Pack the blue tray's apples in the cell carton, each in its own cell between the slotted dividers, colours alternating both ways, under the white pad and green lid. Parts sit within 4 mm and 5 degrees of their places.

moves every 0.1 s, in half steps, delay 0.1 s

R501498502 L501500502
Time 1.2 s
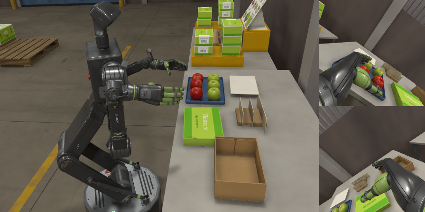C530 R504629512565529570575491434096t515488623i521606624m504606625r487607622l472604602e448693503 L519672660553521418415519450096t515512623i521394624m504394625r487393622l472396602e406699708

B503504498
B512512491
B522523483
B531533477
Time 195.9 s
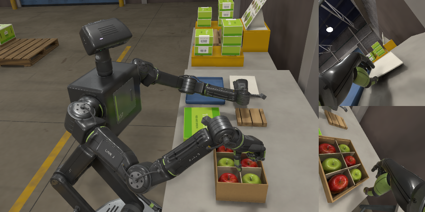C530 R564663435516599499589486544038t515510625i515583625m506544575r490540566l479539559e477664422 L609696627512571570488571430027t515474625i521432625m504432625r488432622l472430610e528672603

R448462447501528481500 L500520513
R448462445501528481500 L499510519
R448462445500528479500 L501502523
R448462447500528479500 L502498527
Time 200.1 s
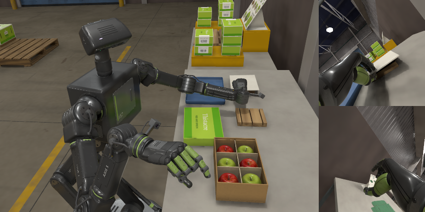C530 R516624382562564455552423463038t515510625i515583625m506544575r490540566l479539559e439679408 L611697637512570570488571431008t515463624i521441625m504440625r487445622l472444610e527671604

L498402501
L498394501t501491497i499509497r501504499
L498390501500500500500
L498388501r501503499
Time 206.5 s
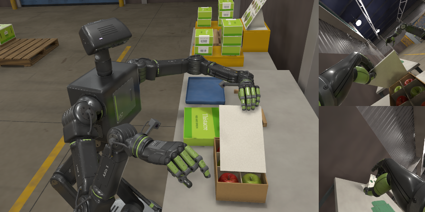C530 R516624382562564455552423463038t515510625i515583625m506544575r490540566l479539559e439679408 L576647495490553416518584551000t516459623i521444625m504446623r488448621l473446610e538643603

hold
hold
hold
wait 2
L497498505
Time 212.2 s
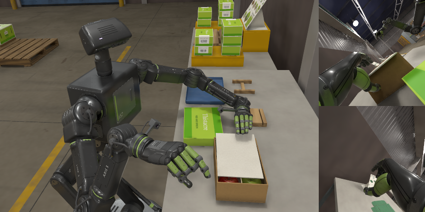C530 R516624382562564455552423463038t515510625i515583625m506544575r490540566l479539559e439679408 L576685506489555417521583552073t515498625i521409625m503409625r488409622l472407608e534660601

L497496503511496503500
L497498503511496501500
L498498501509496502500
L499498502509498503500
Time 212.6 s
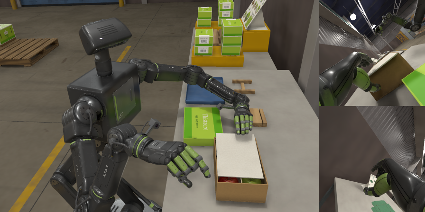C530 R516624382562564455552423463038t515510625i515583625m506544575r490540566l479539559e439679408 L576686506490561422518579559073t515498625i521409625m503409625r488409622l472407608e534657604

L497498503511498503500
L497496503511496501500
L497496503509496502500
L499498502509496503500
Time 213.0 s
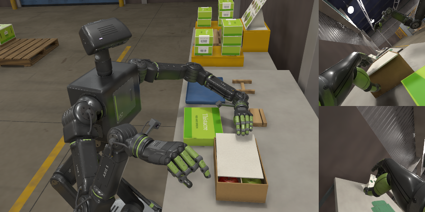C530 R516624382562564455552423463038t515510625i515583625m506544575r490540566l479539559e439679408 L576686507491567426515574566073t515498625i521409625m503409625r488409622l472407608e534654606

L499496502511496503500
L499496502511496503500
L498498501511498501500e504478501
L498498501509498502500
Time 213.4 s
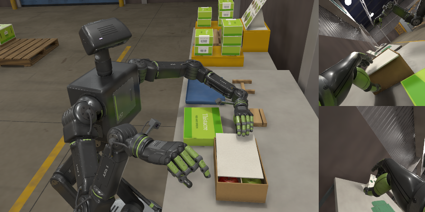C530 R516624382562564455552423463038t515510625i515583625m506544575r490540566l479539559e439679408 L576686507491573432512569572073t515498625i521409625m503409625r488409622l472407608e534651607

L499496502507498502500
L497498503504498501500
L496498501504498501500
hold
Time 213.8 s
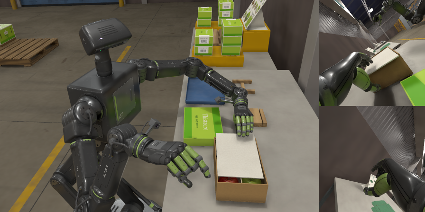C530 R516624382562564455552423463038t515510625i515583625m506544575r490540566l479539559e439679408 L576686507491576436510565575073t515498625i521409625m503409625r488409622l472407608e535648607

L500496500500500500500
hold
L498498501
L494500502
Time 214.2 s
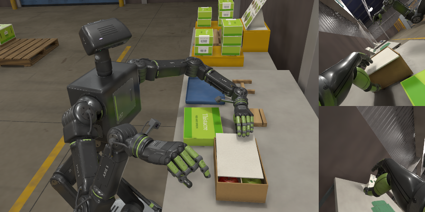C530 R516624382562564455552423463038t515510625i515583625m506544575r490540566l479539559e439679408 L576686507491576436510565576073t515498625i521409625m503409625r488409622l472407608e535647607

L478504509
L463508515
L470512511
L487516504
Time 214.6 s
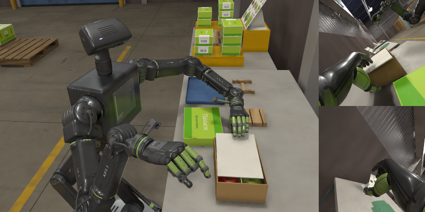C530 R516624382562564455552423463038t515510625i515583625m506544575r490540566l479539559e439679408 L571688509491576436510564576073t515498625i521409625m503409625r488409622l472407608e533647611

L495518497
L498514492
L497510489502500499500
L495506483m501501501
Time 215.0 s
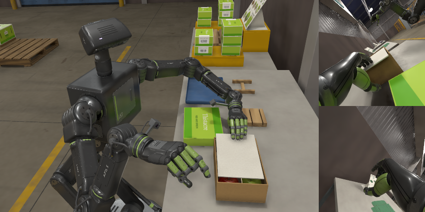C530 R516624382562564455552423463038t515510625i515583625m506544575r490540566l479539559e439679408 L570690508491576435510565575075t515498625i521408625m503408625r488409622l472407608e533649611

L496506478i500501501m501502501
L496506478502500499500i500502501m501503501
L496506480
L494506479m500504500
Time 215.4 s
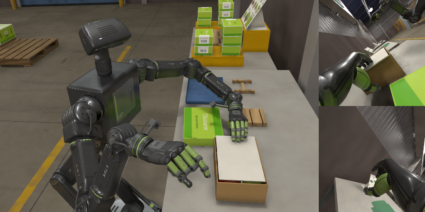C530 R516624382562564455552423463038t515510625i515583625m506544575r490540566l479539559e439679408 L570690504492576435510565575075t515498625i521408625m504407626r488409622l472407608e534650609

L496506478m500504500
L496508480i499503500
L495510485i500502500
L496508493i500501500m500501500
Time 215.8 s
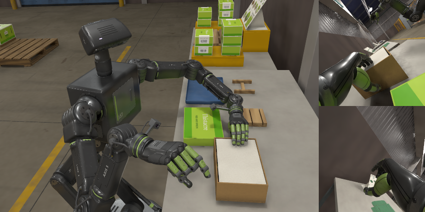C530 R516624382562564455552423463038t515510625i515583625m506544575r490540566l479539559e439679408 L569691500492576436510565575073t515498625i521410626m504410625r488409622l472407608e535651606

L496494501i500499500
L498478507
L501468518m500501500
L504466532m500499500
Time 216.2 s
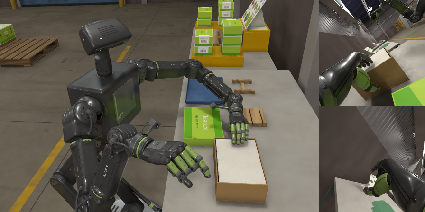C530 R516624382562564455552423463038t515510625i515583625m506544575r490540566l479539559e439679408 L569689500492576436510564576073t515498625i521409626m504411625r488409622l472407608e535650606

L501472539
L503480539
L502488527
L500494515
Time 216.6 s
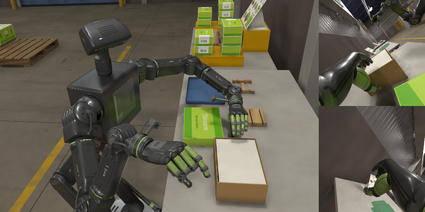C530 R516624382562564455552423463038t515510625i515583625m506544575r490540566l479539559e439679408 L570684508492577436510564576073t515498625i521409626m504410625r488409622l472407608e533646612

L500496506
hold
hold
hold
L501472525
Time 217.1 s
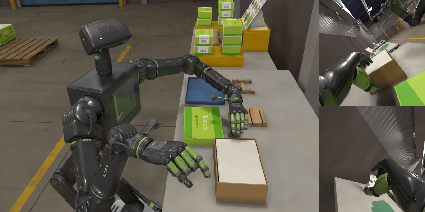C530 R516624382562564455552423463038t515510625i515583625m506544575r490540566l479539559e439679408 L570684509492577436510564576073t515498625i521409626m504410625r488409622l472407608e532646613

L503444545
L501426539
L500420521
L500416506
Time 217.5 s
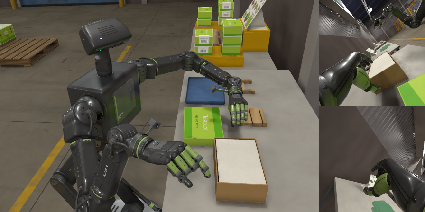C530 R516624382562564455552423463038t515510625i515583625m506544575r490540566l479539559e439679408 L571674516492577436510564576073t515498625i521409626m504410625r488409622l472407608e530641618

L500422500
L498450499
hold
hold
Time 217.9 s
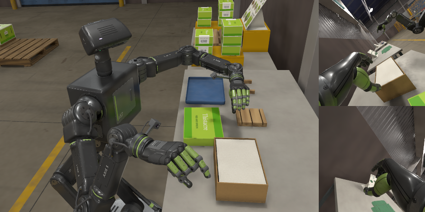C530 R516624382562564455552423463038t515510625i515583625m506544575r490540566l479539559e439679408 L571659517492577437510564576073t515498625i521409626m504410625r488409622l472407608e529635619

hold
hold
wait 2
L499498498
hold
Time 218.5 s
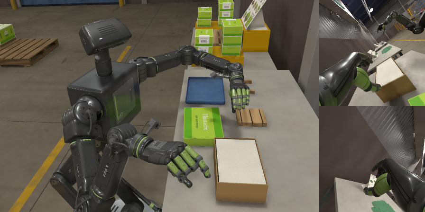C530 R516624382562564455552423463038t515510625i515583625m506544575r490540566l479539559e439679408 L571659517492577436510564576073t515498625i521409626m504410625r488409622l472407608e529635619

L498498501
hold
B499500501
B493499510
B482497527
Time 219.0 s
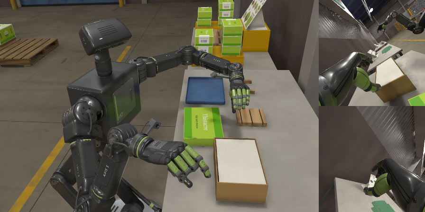C530 R517624382562564455552423463038t515510625i515583625m506544575r490540566l479539559e439679408 L571659517492577436510564576073t515498625i521409626m504410625r488409622l472407608e529635619

B471494544
B463493554
B459492558
B462492556
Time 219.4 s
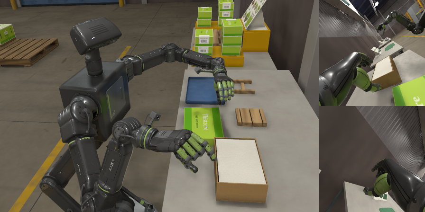C530 R522623398568564464557423471038t515510625i515583625m506544575r490540566l479539559e441679412 L557658539501577436499564577073t515498625i521409626m504410625r488409622l472407608e505635632

B469494547
B479496531
B491498513
hold
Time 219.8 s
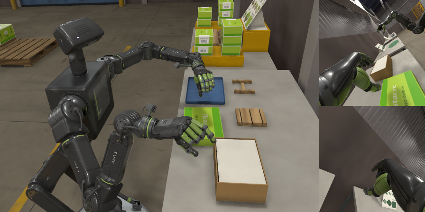C530 R524623412572564473560423478038t515510625i515583625m506544575r490540566l479539559e444679417 L542658557509577436490564576073t515498625i521409626m504410625r488409622l472407608e476635643

hold
hold
hold
hold
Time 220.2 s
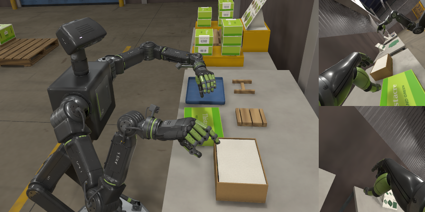C530 R526624412572564473560423478038t515510625i515583625m506544575r490540566l479539559e444679417 L544659556508577436489564576073t515498625i521409626m504410625r488409622l472407608e476635644

hold
hold
hold
hold
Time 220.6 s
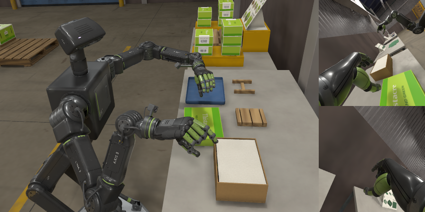C530 R525624412572564473560423478038t515510625i515583625m506544575r490540566l479539559e444679417 L543659556509577436490564576073t515498625i521409626m504410625r488409622l472407608e475635644

L498488501
L496478501
L496482501
hold
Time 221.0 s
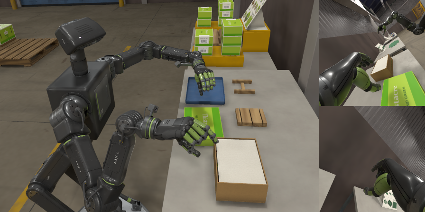C530 R525624412572564473560423478038t515510625i515583625m506544575r490540566l479539559e444679417 L543656556509577436489564576073t515498625i521409626m504410625r488409622l472407608e475635644

hold
hold
hold
L498494499496498501500
L499490498492496502500
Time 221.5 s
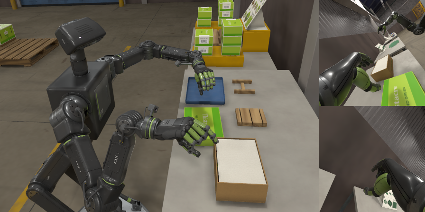C530 R525624412572564473560423478038t515510625i515583625m506544575r490540566l479539559e444679417 L543656556509577436489564576073t515498625i521409626m504410625r488409622l472407608e475634644

L502484499487492506500
L505478503483490507500
L506474506478486511500e488520508
L509468510472482513500e483524512
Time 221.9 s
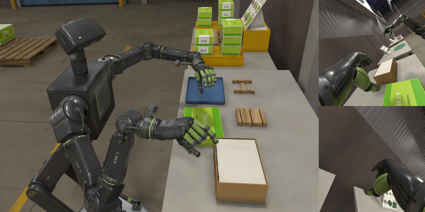C530 R525624412572564473560423478038t515510625i515583625m506544575r490540566l479539559e444679417 L544652556510570429481571567073t515498625i521409626m504410625r488409622l472407608e474636645

L513464515469480516500e481522512
L516460524466476519500e479524513
L519460534465474521500e475526514
L522460544463472524500e473524514
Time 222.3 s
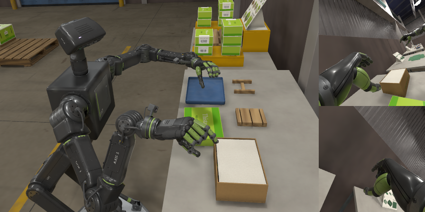C530 R525624412572564473560423478038t515510625i515583625m506544575r490540566l479539559e444679417 L548643560515552416461581544073t515498625i521409626m504410625r488409622l472407608e470641648

L522460552461470529500e466516519
L522464560461470531500e462512520
L521468569462468533500e460514519
L520474573462468534500e461512516
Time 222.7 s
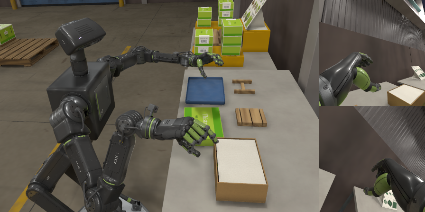C530 R525624412572564473560423478038t515510625i515583625m506544575r490540566l479539559e444680417 L554634572526531408437577508073t515498625i521409626m504410625r488409622l472407608e462645652

L516480574463470536500e461504516
L512488574466472540500e461498516
L508494567469474541500e461490516
L503496560470478540500e463480515
